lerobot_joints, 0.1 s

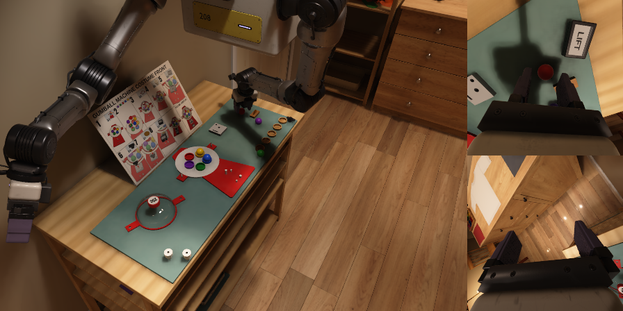R joints 49 9 -37 68 20 -68 65, 731 -109 372, 62 11 -78, -40 -80 -44, 94. L joints -19 -3 -108 67 -14 -62 -15, -246 -129 53, -15 -21 -97, -80 59 0, 46. Torso joints 699. Base. Camera 888 495 999, -62 -37 -69, -51 86 0
{"right_j1.pos": 49.0, "right_j2.pos": 9.2, "right_j3.pos": -37.1, "right_j4.pos": 67.6, "right_j5.pos": 20.3, "right_j6.pos": -67.9, "right_j7.pos": 65.0, "right_grip.pos": 100, "left_j1.pos": -18.8, "left_j2.pos": -2.8, "left_j3.pos": -108.1, "left_j4.pos": 66.9, "left_j5.pos": -13.7, "left_j6.pos": -61.8, "left_j7.pos": -14.5, "left_grip.pos": 48, "t1.pos": 698.6, "forward.pos": 0.0, "left.pos": 0.0, "turn_left.pos": 0.0}

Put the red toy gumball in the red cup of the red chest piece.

{"right_j1.pos": 49.0, "right_j2.pos": 9.2, "right_j3.pos": -37.1, "right_j4.pos": 67.5, "right_j5.pos": 20.3, "right_j6.pos": -67.9, "right_j7.pos": 65.0, "right_grip.pos": 100, "left_j1.pos": -19.1, "left_j2.pos": -4.6, "left_j3.pos": -107.9, "left_j4.pos": 61.3, "left_j5.pos": -13.9, "left_j6.pos": -58.2, "left_j7.pos": -13.9, "left_grip.pos": 26, "t1.pos": 698.6, "forward.pos": 0.0, "left.pos": 0.0, "turn_left.pos": 0.0}
